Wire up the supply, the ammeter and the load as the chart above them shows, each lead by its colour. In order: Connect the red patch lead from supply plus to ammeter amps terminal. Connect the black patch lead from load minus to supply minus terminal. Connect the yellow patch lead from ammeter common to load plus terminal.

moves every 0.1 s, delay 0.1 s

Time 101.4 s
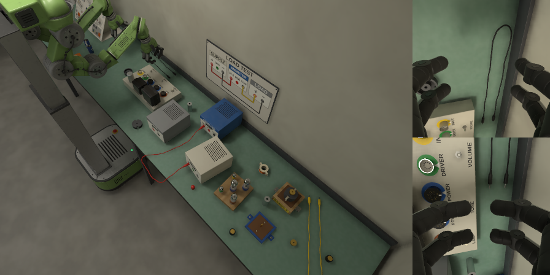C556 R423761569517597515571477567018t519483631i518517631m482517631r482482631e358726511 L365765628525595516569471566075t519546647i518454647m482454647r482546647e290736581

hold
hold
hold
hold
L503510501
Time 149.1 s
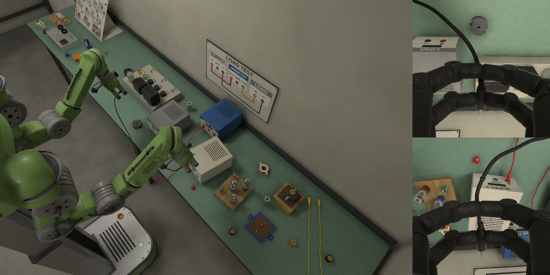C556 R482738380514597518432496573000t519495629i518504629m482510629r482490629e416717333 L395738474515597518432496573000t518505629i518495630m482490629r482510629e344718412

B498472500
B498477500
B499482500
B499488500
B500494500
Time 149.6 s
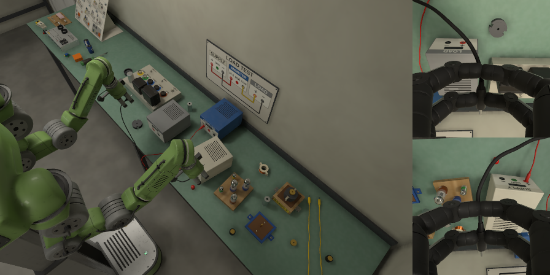C556 R491738369514597518432496573000t519495629i518504629m482510629r482490629e426717322 L404738462515597518432496573000t518505629i518495630m482490629r482510629e353718401

hold
hold
hold
hold
hold
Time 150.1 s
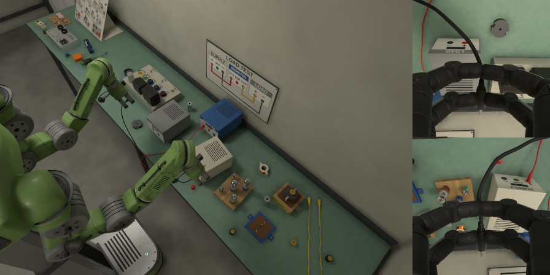C556 R491738368515597518432497573000t519495629i518504629m482510629r482490629e427717321 L405738462515597518432497573000t518505629i518495630m482490629r482510629e354718399

hold
hold
hold
hold
hold
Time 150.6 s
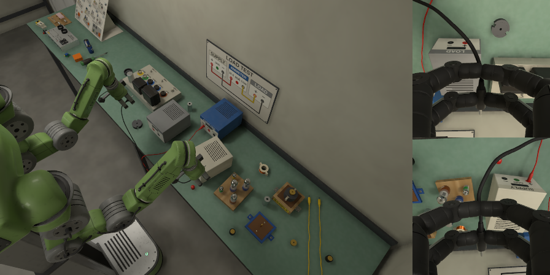C556 R492738368515597518432496573000t519495629i518504629m482510629r482490629e427717321 L405738461515597518432497573000t518505629i518495630m482490629r482510629e354718399

hold
hold
hold
hold
hold
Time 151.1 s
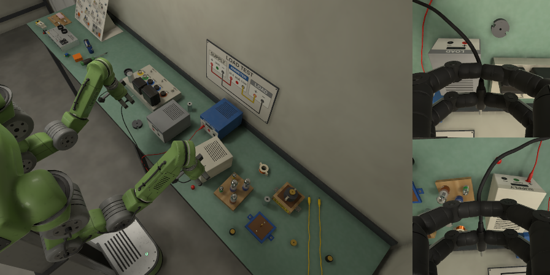C556 R492738368515597518432497573000t519495629i518504629m482510629r482490629e427717321 L405738462515597518432497573000t518505629i518495630m482490629r482510629e354718399

hold
hold
hold
hold
hold
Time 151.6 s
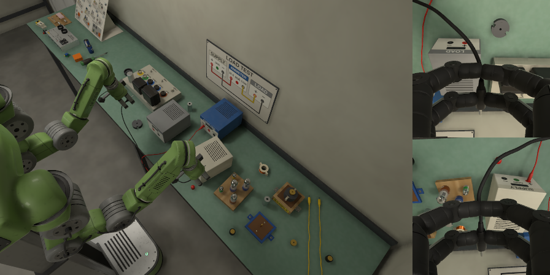C556 R492738368515597518432497573000t519495629i518504629m482510629r482490629e427717321 L405738462515597518432497573000t518505629i518495630m482490629r482510629e354718399

hold
hold
hold
hold
hold
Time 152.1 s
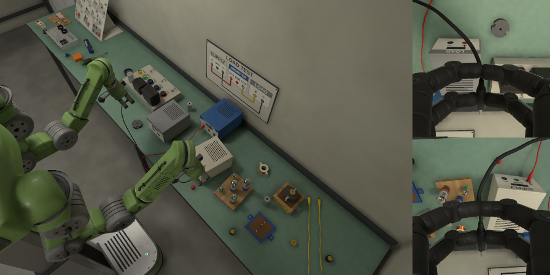C556 R492738368515597518432497573000t519495629i518504629m482510629r482490629e427717321 L405738462515597518432497573000t518505630i518495630m482490630r482510630e354718399

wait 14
Lt501478480
hold
hold
Li500533466
hold
hold
hold
hold
hold
hold
hold
hold
hold
hold
hold
R496516502501502499500 L501515496501500499500
R492533505502503497500 L504532492502500497500
R489544507504504494500 L506543489503501496500
R486546508505505492500 L507546488502501496500
R481543512505505494500 L509542486497501500500
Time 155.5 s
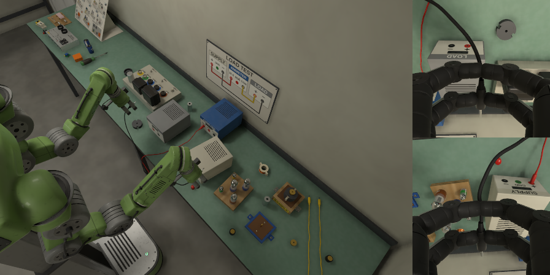C556 R489750370520596520435497576000t519495629i518504629m482510629r482490629e422728319 L407750459518596521432497573000t518505630i518495630m482490630r482510630e352728396

R477537516504504500500 L512533484491501505500
R478532517501503508500 L514524483487500509500
R483529516497503514500 L515518483486500510500
R488528512494502517500 L514524484489501508500
R492529508494502517500 L512536485492501506500
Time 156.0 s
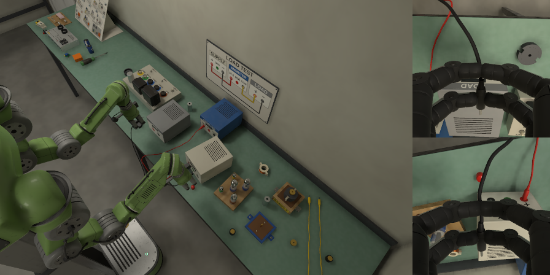C556 R479770378516596521442492581000t519495629i518504629m482510629r482490629e415736316 L413767450508600504433502574000t518505630i518495630m482490630r482510630e356729397

R493534506494502514500 L509544487
R493540506495502511500 L507546489
R493542507498501506500 L506545492
R496541508 L507541496
R502534508500500500500 L508534501
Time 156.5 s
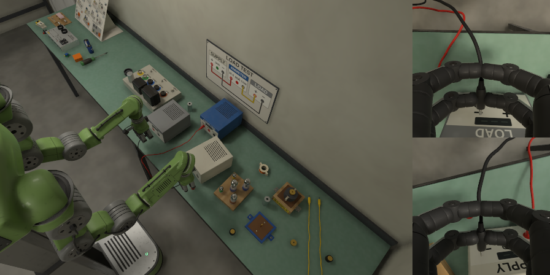C556 R474791383493599511447487584000t519495629i518504629m482510629r482490629e422736323 L419790444502600497433504574000t518505630i518495630m482490630r482510630e358735397

R506525508 L509525505
R505513505 L506513504
L501503501
L498499499500500500500
hold
